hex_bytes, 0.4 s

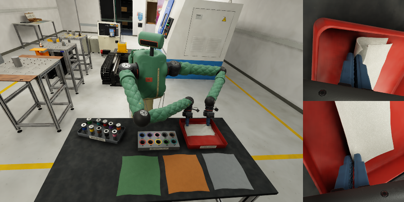R 381 866 946, 4 90 -43, 8 -43 -90, 5. L 575 865 963, 4 90 -43, 7 -43 -90, 2. Base. Camera 1747, 4 56 83, 100 -7 0

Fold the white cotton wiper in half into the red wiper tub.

7F37DF7EC7E7806821CBE7ED7DE7ED8048087E4CC5800800800
